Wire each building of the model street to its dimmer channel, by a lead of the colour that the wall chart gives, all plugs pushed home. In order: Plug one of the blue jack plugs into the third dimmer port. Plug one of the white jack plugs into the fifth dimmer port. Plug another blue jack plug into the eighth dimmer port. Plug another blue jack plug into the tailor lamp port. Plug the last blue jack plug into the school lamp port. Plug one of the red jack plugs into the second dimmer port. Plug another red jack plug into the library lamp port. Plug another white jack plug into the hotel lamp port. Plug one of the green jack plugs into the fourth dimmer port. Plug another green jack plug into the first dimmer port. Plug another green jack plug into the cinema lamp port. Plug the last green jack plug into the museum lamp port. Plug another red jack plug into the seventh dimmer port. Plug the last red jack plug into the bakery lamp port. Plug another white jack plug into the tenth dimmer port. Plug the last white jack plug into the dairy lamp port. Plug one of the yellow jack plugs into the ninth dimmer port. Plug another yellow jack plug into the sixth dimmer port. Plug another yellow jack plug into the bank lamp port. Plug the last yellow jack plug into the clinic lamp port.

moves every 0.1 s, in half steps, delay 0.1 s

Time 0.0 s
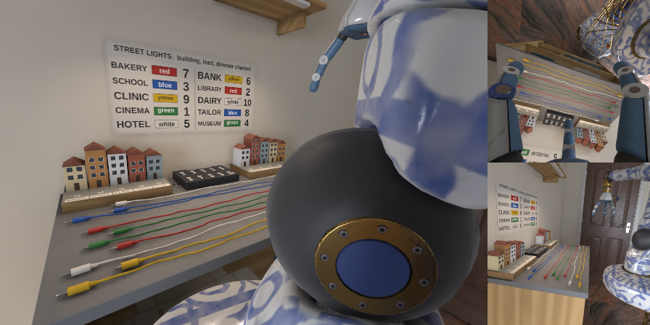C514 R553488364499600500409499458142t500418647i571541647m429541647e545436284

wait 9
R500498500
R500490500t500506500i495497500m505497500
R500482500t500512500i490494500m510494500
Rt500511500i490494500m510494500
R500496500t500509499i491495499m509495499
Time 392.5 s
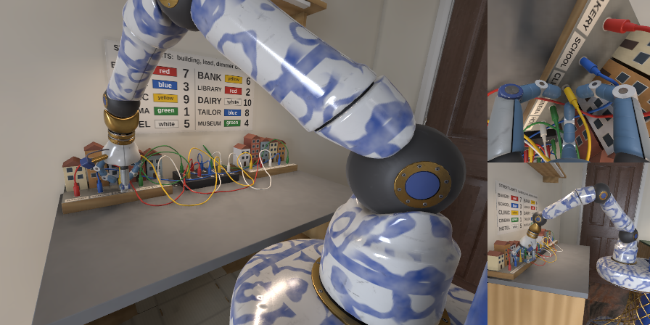C514 R415558402477593528446464576028t500479631i519512632m481512633e482465335

R497480505473500482500m501498500
R497482504475500485500i501500500
R500486502478500487500
R500492500487500493500i500499500
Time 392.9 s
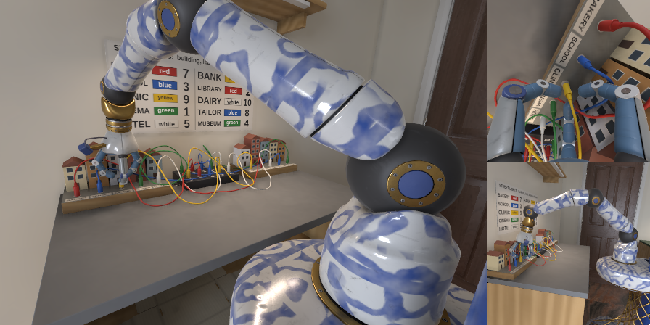C514 R414555403487598513444482581027t500480633i520513633m482510633e480471342

Ri499499500
hold
Ri499499500
Ri499499500
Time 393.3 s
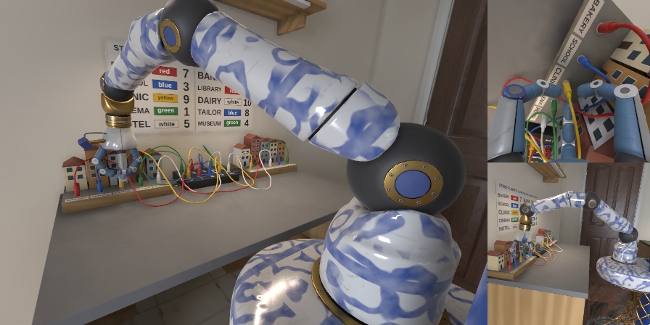C514 R414554402489599507443488581026t500480633i519511632m482510633e480474345

hold
Ri499499501
Rt500503500i498498500m503499500
R500500502500502498500t500505500i496497500m504498500
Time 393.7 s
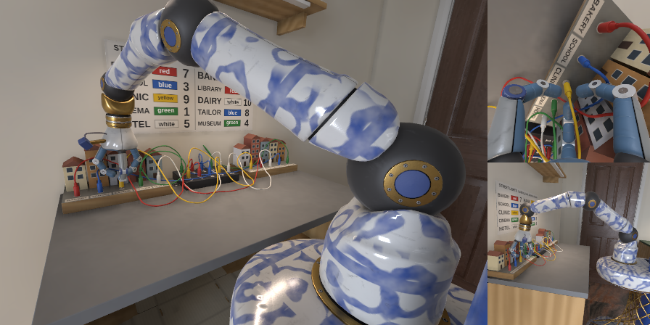C514 R414554402489599507443488581024t500480633i517510633m483510633e480474345

R500502502i495497500m504498500
Rt500504500m504497500
Rt500504500i496498500m504497500
Rt500504500i495498500m504498500
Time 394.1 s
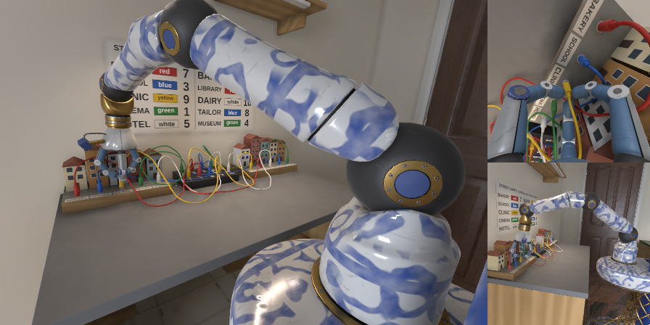C514 R414554403490599507444489582013t500485633i513507633m487507633e479475345

R502502500t500504500i495498500m505498500
R502504500t500505500i495497500m505498500
R500504500t500505500i495497500m505497500
R500508500t500502500i500500499m500500499
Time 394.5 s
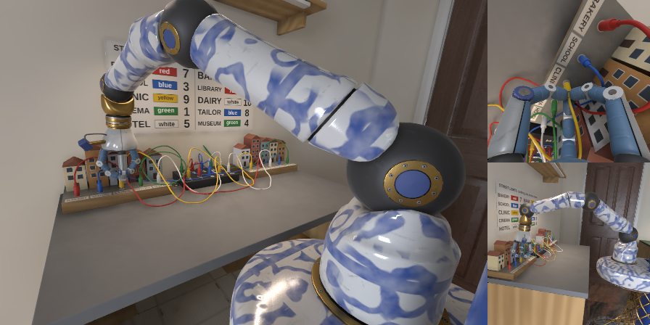C514 R414554403490599507444488582003t500491633i508505634m492505634e479475345

R500514500t500507495i490494492m510494492
R500520500t500513490i483490484m517490484
R500522500t500516487i478486479m522487479
R500524500498500500500t500516488m522487480
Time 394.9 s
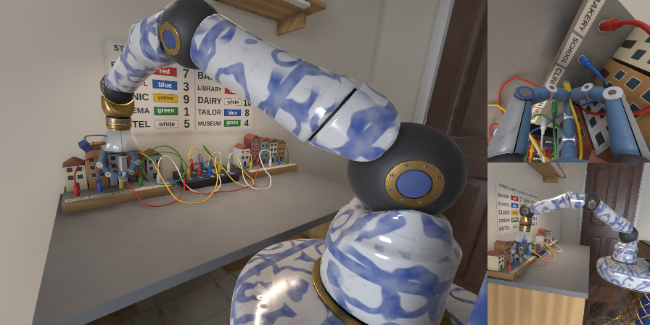C514 R414556403490599507444488582002t500492632i508506632m492506632e479475345

R500526500
hold
hold
R500514502t500515489i479487481m521487481
R500508502t500506496i489493492m511493492
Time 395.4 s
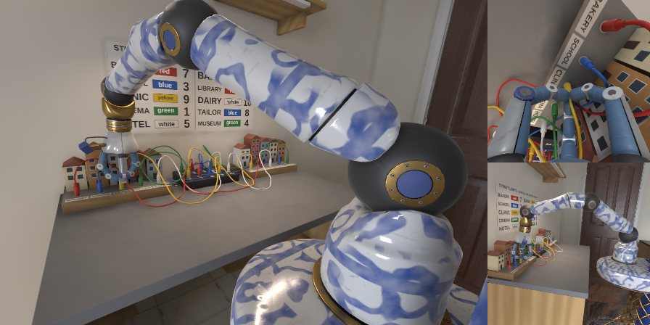C514 R415556402490599507444489582002t500492632i508505632m492505632e479475345

R500504502t500486506i510505505m490505505
R500502502t500475510i525514509m475514509
R500496500t500472510i529516509m471517509
R500486500t500477505i525515505m480512505
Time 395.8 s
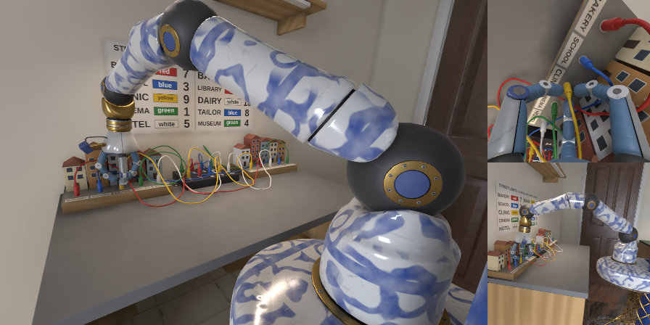C514 R415557403490599507444489582033t500475639i521512639m479512639e479475345

R500474500t500489500i517510501m488507501
R500464502t500494501i512508500
R498436502502498500500t500500499m495502501
R502406500502496500500i504504500
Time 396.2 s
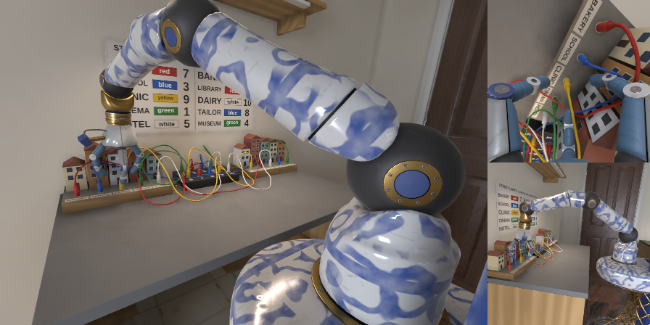C514 R415551403491599507443489582070t500459642i540522642m463521641e480474345

R516386503504492503500t500501499i502503500m499500500
R537388508508484502500i497500500
R575418513514472503500i494497500m503499499e559416463
R607454516520460502500i493495500m503498500
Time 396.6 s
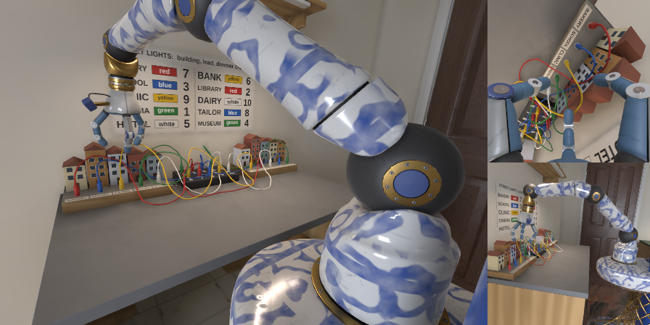C514 R420528404488599511436484575071t500460641i541525642m462522642e486465343

R625472518524454501500i494496500m503498500
R629476518525454499500m502499500
R629478520526454495500
R629480520526454495500
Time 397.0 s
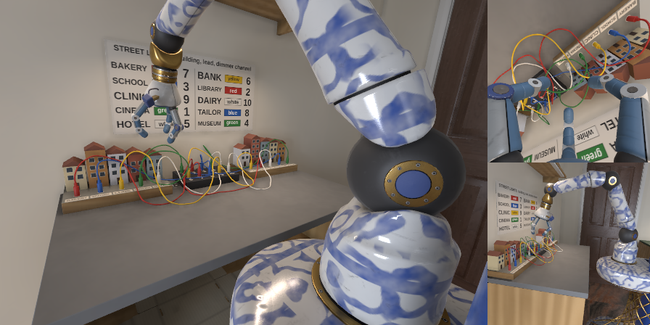C514 R446522408481595523416472546064t500460641i535520642m465520641e506445334

R629480520528456493500
R626480522528458492500
R618480520526462491500
R609482518524466491500
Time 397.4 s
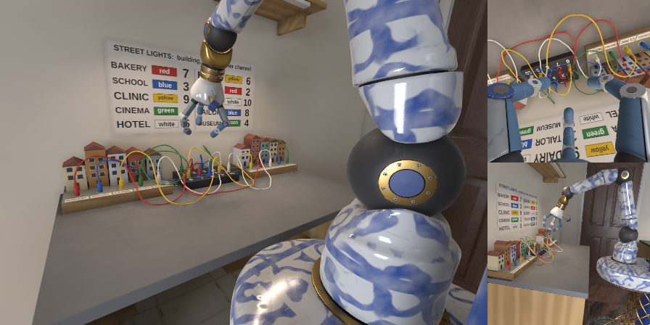C514 R473518413474590535405469510064t500460641i535520642m465520641e528435328

R587486514520472492500
R565490511514480493500
R539494508509488496500
R520498504505494497500
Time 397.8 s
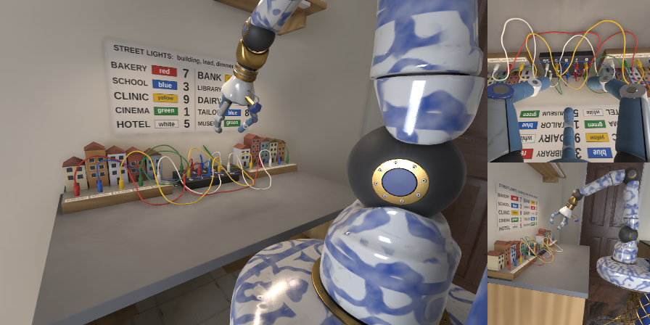C514 R490515416471586541404473488064t500460641i535520642m465520641e541433322

R510498502502498498500
hold
R500500500
hold
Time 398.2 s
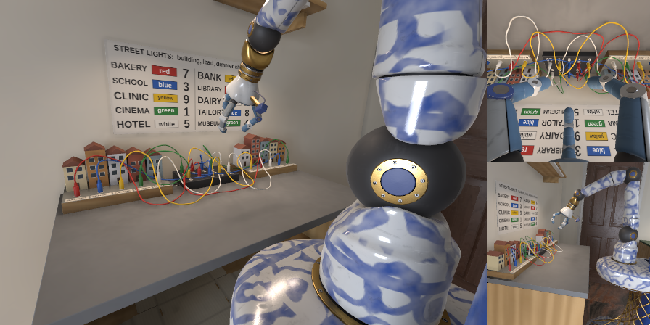C514 R492515416471586543404474486064t500460641i535520642m465520641e543432321

hold
hold
hold
hold
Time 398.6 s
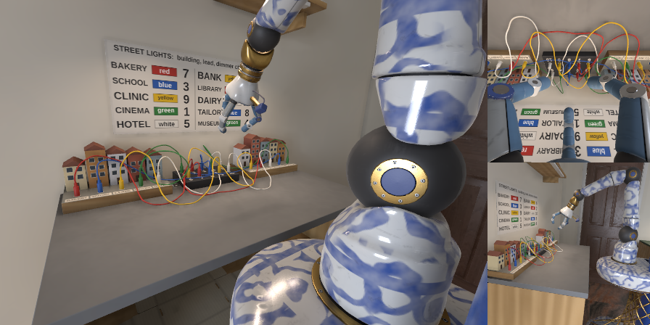C514 R491515416471586542404474486064t500460641i535520642m465520641e543432321

hold
hold
hold
hold
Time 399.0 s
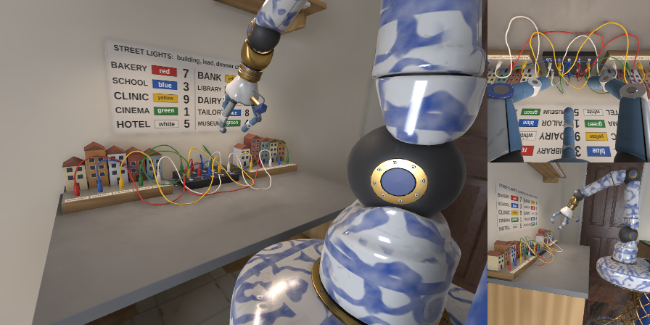C514 R491515416471586542404474486064t500460641i535520642m465520641e543432321

done
